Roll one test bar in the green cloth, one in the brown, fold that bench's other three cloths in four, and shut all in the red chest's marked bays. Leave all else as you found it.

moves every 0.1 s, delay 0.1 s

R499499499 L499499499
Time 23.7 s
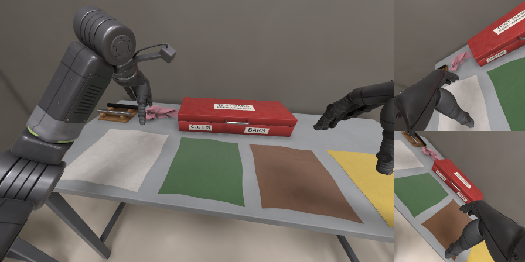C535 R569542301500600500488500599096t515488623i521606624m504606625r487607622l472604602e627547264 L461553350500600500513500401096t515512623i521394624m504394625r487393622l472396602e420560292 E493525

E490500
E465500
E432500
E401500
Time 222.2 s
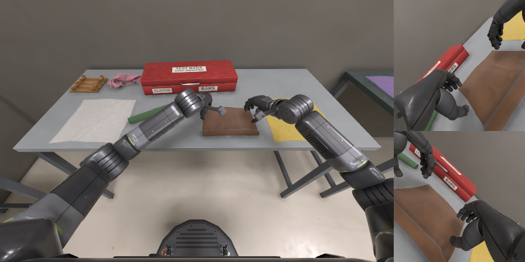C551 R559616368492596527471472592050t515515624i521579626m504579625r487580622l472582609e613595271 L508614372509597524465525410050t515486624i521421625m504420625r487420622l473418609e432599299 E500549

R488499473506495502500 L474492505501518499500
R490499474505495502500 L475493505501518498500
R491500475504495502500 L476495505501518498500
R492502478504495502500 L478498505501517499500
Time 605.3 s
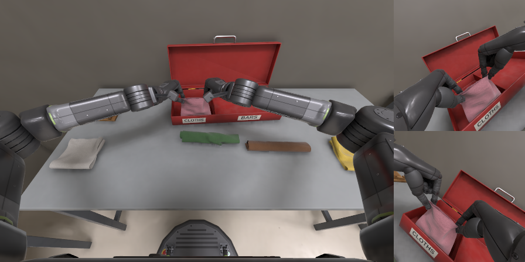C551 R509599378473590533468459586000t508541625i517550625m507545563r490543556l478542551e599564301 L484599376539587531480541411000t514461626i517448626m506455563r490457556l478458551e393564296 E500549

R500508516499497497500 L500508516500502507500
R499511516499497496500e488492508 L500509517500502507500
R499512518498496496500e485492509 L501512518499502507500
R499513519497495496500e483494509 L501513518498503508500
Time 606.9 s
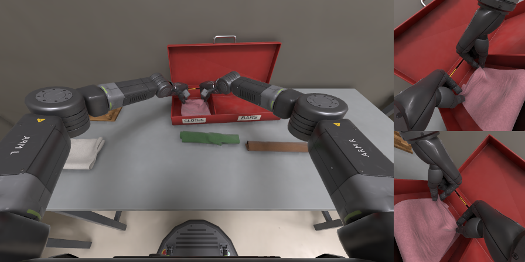C551 R508622403488598518447479582000t508541625i517550625m507545563r490543556l478542551e571564312 L483622401510598519458521412000t514461626i517448626m506455563r490457556l478458551e421559310 E500549

R500499498
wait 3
R500499498
hold
hold
R500501500499500499500t509529488i505474486 L500502500499500501500t504470487i505528486l501500501
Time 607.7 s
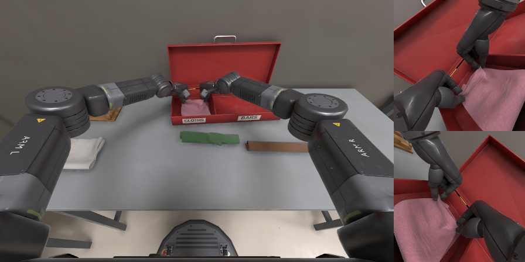C551 R508622403488598518447479582000t508541625i517550625m507545563r490543556l478542551e571564312 L483622401510598519458521412000t514461626i517448626m506455563r490457556l478458551e421559310 E500549

R500504501497499498500t512542478i509463475m500500501r500500501 L500504502498500502500t506458477i508539475m500500501
R500506504496499497500t513546473i510459470 L500507504497501503500t507453472i509543470
R501508505496499497500r499500500 L500508505496501503500
R504507506497500497500t516537477i507471476m500499500r500500499 L496508506496500503500t508453471i510543469
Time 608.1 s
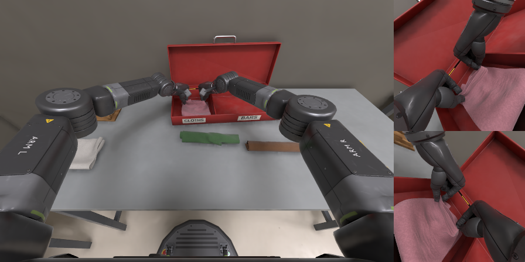C551 R507624404491599513445484582000t507556619i521529615m506547562r490543557l478542551e566565312 L483624402508599515457517411000t514461626i517448626m506455563r490457556l478458551e425560311 E500549

R501505504498499498500t513528482i503488490m500498500 L500505504497501502500t508454472i510543470m500500499
R499502502t510517491i500498499m500499501r500499502l500499501 L501502503t506464481i507534480m500501502r500501502l500500501
R499500501t508498501i497515509m500498505r500499504l500499503 L502500502t503483493i503516493m500501507r500502506l501503503
R498498502t506478506i495527511m500496510r500498508l501498507 L502499502t501503498i499495499m500500508r500502505l501502507
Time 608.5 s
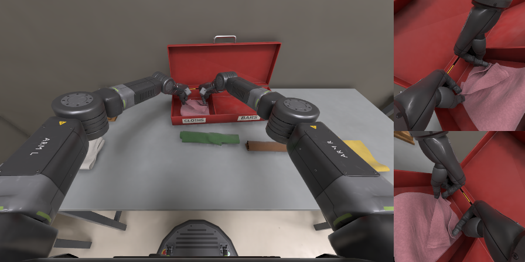C551 R508627406493599510444488582000t509557619i521526613m506548563r490542557l478541552e558568312 L483626405505599511456512411000t514461625i517448626m506456564r490458557l478458552e430563312 E500549

R498498503t502485505i495525512m500497508 L502498503t501499499i499499500m500500506r500501507
R498497503t502482505i495527511r500499505 L502498503t500504499i496494499m500500505r500501505l500500504
R498497502t507487504i497519506m500500504l500500502 L502498502i498495499r500501503
R499498502501501501500t506485502i497518502 L501498503502499499500t501510500i498490499r500500501l500500501
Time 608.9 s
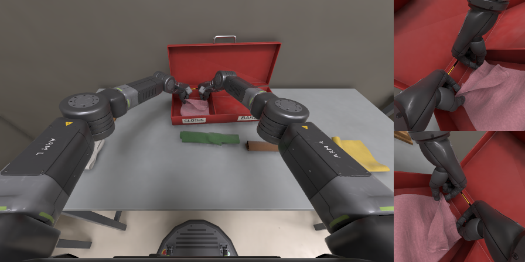C551 R507627408493599510444488582000t507544622i517548624m506544571r490540565l479539558e552568312 L484627407505599511456512411000t515463624i516443625m506456573r490460565l479461559e434564312 E500549

R500498502503501502500t506496501i499505501m500500502r500500501l500500501 L500497504504499499500t500503500i499497500l500500501
R500497503506501503500t502494500i499506500m500500501 L500497504506499498500t500506500i499494500
R501497503507501505500t501497500 L500497503508499497500i500497500e493500499
R500497501507501505500t500492500i499508500 L499497502508499496500t500505500i500495500
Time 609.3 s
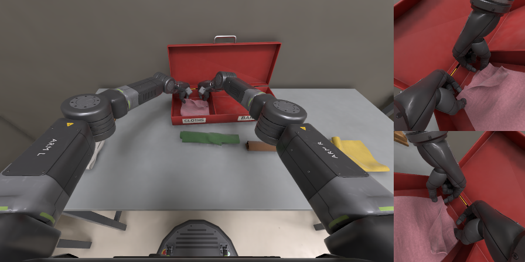C551 R506626411490598516446481582005t515533624i516560625m506544574r490540566l479539559e551569312 L484626409508598518457519412009t515470624i515436625m506456574r490460566l479461560e434565312 E500549

R500496500506501504500t500498500i500503500 L499496500507499496500
R501493499505501503500t501495500i500505500 L499494498505499497500
R502490497505501503500t501498500i500502500 L499490498504499498500t500502500i500498500
R502485497504501503500t500497500i499503500e518491501 L499485497504499498500e492489500
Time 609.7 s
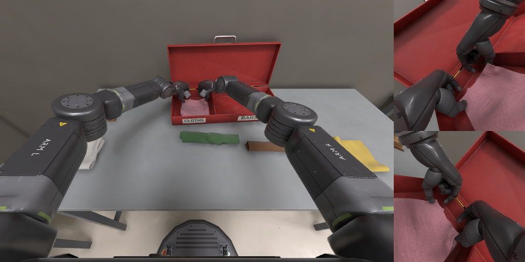C551 R506625412485596524448471581013t515527624i515566625m506544575r490540566l479539559e558570312 L484624410512596527460529413015t515474624i515433625m506456574r490460566l479461560e429564312 E500549

R503482497503501502500t500498500i500503500 L498482497504499499500
R503480497502502502500t500498500 L498480496502499499500
R505479496501502501500t500497500i500503500 L496479496501498499500t500503500i499498500
R509475493501504500500 L492476492501496500500
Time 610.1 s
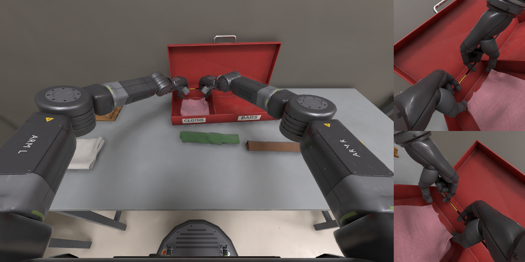C551 R507617412482594529451466581017t515525624i515569625m506544575r490540566l479539559e566565312 L482617410513594531462534414017t515475624i515431625m506456574r490460566l479461560e425559311 E500549

R514473489500506500500t500497500i500503500 L487474487500494500500t500504500i500496500
R519470484500507500500t500497500 L483471482500492500500
R522471481500508500500t500497500i500503500 L481471479500492500500t500503500i500497500
R520476483500508501500t500497500 L483476481500493500500
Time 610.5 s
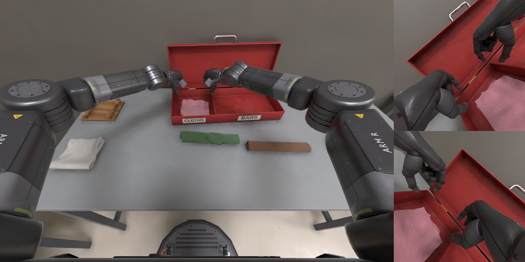C551 R514605407485594531458466584022t515521624i516572625m506544575r490540566l479539559e577555311 L476605405510594533471535411023t515479624i515427625m506456574r490460566l479461560e415553309 E500549

R515483488499506501500 L487483486500495500500
R508491494499503500500 L493491493500497500500
R502496498
hold
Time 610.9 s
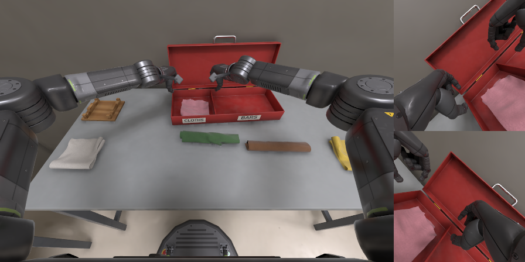C551 R520599404487594532465466587025t515519624i515574625m506544575r490540566l479539559e586550308 L471599400508594534477535409025t515480624i515426625m506456574r490460566l479461560e407550306 E500549

hold
B499500500
B493498500
B482493500
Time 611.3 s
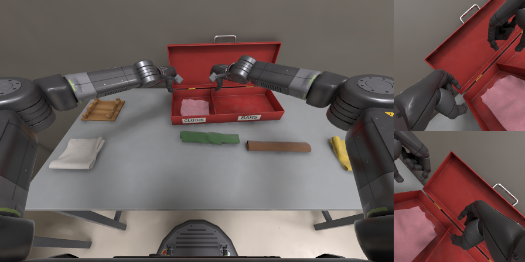C551 R520600403487594531465466587025t515519624i515574625m506544575r490540566l479539559e586550308 L472600400508594534477535409025t515480624i515426625m506456574r490460566l479461560e407550305 E500549

B469489500
B458485501
B450482501
B445480500
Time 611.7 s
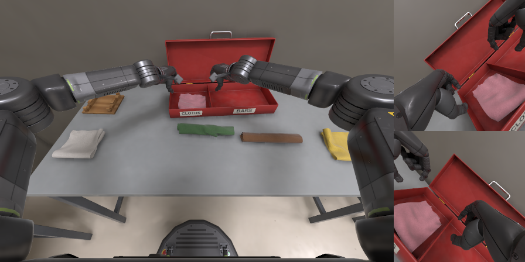C551 R520599402487594532465466587025t515519624i515574625m506544575r490540566l479539559e586550309 L472599399508594534477535409025t515480624i515426625m506456574r490460566l479461560e406550307 E500549

B443480500
B444480500
B449481500
B457484500
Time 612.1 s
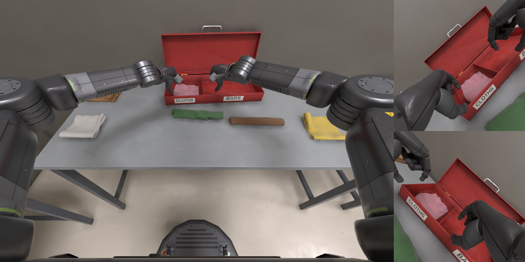C550 R520599404487594532465466587025t515519624i515574625m506544575r490540566l479539559e585550312 L471599400508594534477535409025t515480624i515426625m506456574r490460566l479461560e406550309 E500549

B467488501
B479493501
L498501502499500500500
hold
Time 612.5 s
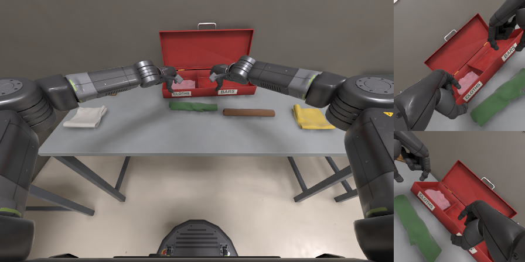C550 R519599404487594532465465587025t515519624i515574625m506544575r490540566l479539559e585551311 L471599401508594534477535409025t515480624i515426625m506456574r490460566l479461560e406550308 E500549

hold
hold
hold
hold
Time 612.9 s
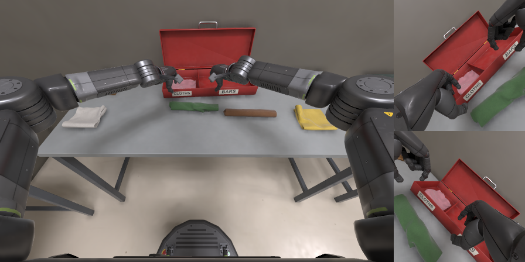C551 R520600403487594531465466587025t515519624i515574625m506544575r490540566l479539559e586550307 L472600400508594533477534409025t515480624i515426625m506456574r490460566l479461560e408550305 E500549

hold
hold
hold
hold
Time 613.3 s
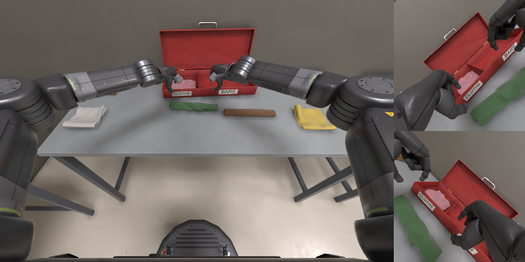C551 R520599404487594532465466587025t515519624i515574625m506544575r490540566l479539559e586550308 L472599400508594533477534409025t515480624i515426625m506456574r490460566l479461560e407550306 E500549

hold
Lt500504501i500495501m500501504r500500501
Lt500513502i501485502m499495522r500502512l501502505
Lt500523501i503477501m498472543r498493537l501500525
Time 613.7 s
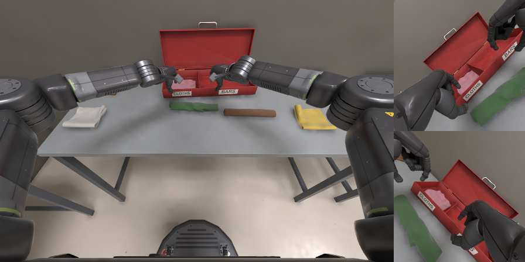C551 R520599403487594532465466587025t515519624i515574625m506544575r490540566l479539559e586550308 L472599400508594533477534409033t515486625i515419626m507457583r490461570l479461561e407550305 E500549

Lt501525498i505478498m496449542r496455553l497476545
Lt501518497i505484497m498446525r496439540l491442538
Lm501470507r499450515l492441516
Lt500504499m501484500r502477500l496461495
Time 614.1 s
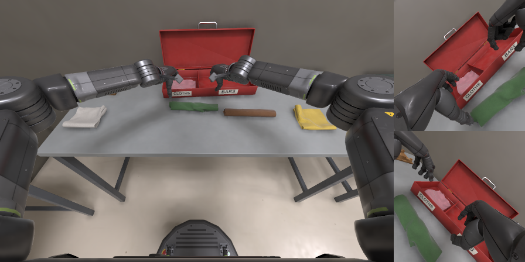C551 R520600403487594532465466587025t515519624i515574625m506544575r490540566l479539559e586550308 L472599400508594533477534409096t515510623i520396625m503403626r486411624l473421610e407550305 E500549

Lr501488498l501487495
Ll501494497
Ri500502500
Rt500493502i500510502m500500511r500499505l500499501
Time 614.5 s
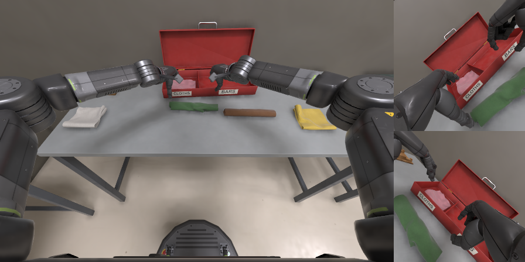C551 R520600403487594532465466587025t515519624i515574625m506544575r490540566l479539559e586550308 L472599400508594533477534409096t515513623i521394624m504394625r487394622l472397603e407550305 E500549

Rt500482501i502520501m498514534r499501525l502497513
Rt500474500i505526499m498537546r496527550l499509538
Rt500477497i505518498m498557535r497558548l493542546
Ri503511498m500541515r499557526l491562528
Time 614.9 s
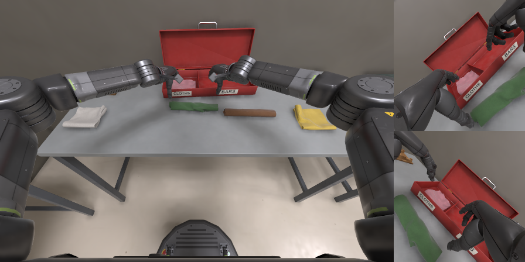C551 R520600403487594532465466587072t515497625i519600626m504568619r488553609l479541589e586550308 L472599400508594533477534409096t515513623i521394624m504394625r487394622l472396602e407550305 E500549

Rm500523501r501539504l495552503
Rm500511499r501517498l500524494
Rl500510495
hold
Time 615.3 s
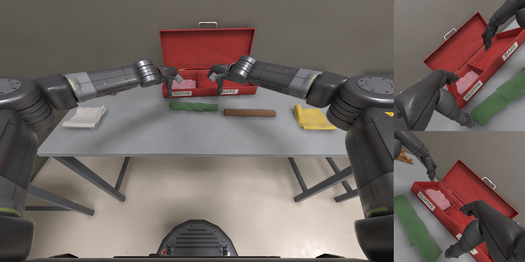C551 R520600403487594532465466587096t515488623i520604625m504604625r488605622l472601604e586550308 L472599400508594533477534409096t515513623i521394624m504394625r487394622l472396602e407550305 E500549

R501499498t500500501i501501500m500499500r500500499l500502499 L499499498t500499500i500501500m500501500r500501500
R505499497m500499501 L496499498
R511499496500501500500t500502501i500499500m500498500r500498500l500499501 L491499497t500498501i500502501m500502500r500502500l500501501
R518499494499502500500i500499500 L484499495499499500500r500501500
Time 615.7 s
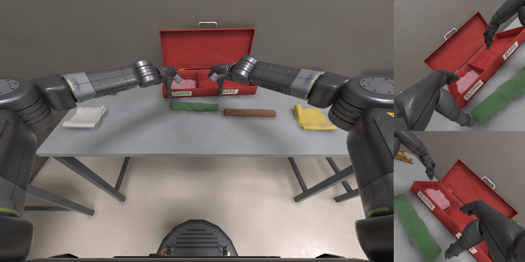C551 R521600403487594532465466587096t515488623i521604625m504605626r488606621l472604602e587550308 L470599400508594533477534409096t515512623i521395624m504394625r487395622l472396602e406550305 E500549

R525499491498503499500t500502501i500499501m500498500r500498500l500498501 L478499493498499500500t500498501i500502501m500503500r500502500l500502501
R532499490498504499500 L471499491498499501500r500501500
R538500488498504499500i500498501r500498500 L466500490498498501500t500497501m500501500r500502500
R543501486498504499500t500505501i500496501m500499500e527496483 L462500490498498500500t500493502i500502501m500501501e478495485
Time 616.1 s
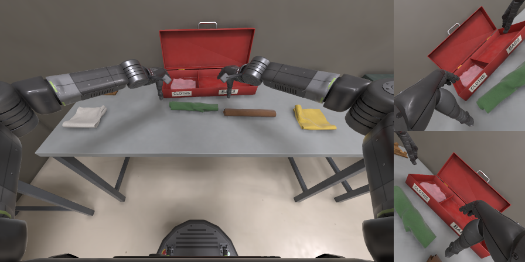C551 R533600400490595530469468590096t515490624i521602625m504603625r488603621l472602604e595550304 L459600397507595531478532408096t515510624i521397625m504397625r488397622l472398604e400549301 E500549

R546501485498505499500t500503501i500499500m500497500r500498500e528494481 L459500489498498500500t500498500m500502500r500502500l500499500e478494483
R549500485497505500500t500506501i500499500m500498500l500499501 L456501488497498501500t500496501l500501501
R551501484497505499500t500499500i500502500m500499500l500501500 L454502486497498501500t500503500i500499500m500500499l500499500
R552501484497505499500t500502500i500499500m500499500r499499500l500499501 L453501486497498501500t500499500i500501500m500501500r500502500l500502501
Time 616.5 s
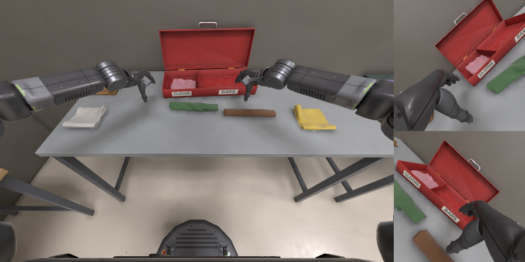C551 R554601394493596527476472593090t515496625i521600626m504601625r488601621l472602604e607548295 L441601392505596528481528406091t515505625i521399626m504399625r488399622l472398604e389548294 E500549

R551501484497505499500t500509501i500494501m500497500r499498500l500497502e524497475 L453501486496498500500t500489501i500505501m500503500r500503500l500503501
R551501484497505500500t500501500i500498500r500498500e521496476 L454502487496498500500t500499500i500500499e482495479
R548502484497505500500t500503500i500498500r500497500l500497501 L457502487497498500500t500501498i500497498m500503500r500502500l500501500
R545501484497505499500t500494499i500503499r500499500 L460501488498497501500t500504498i500495498
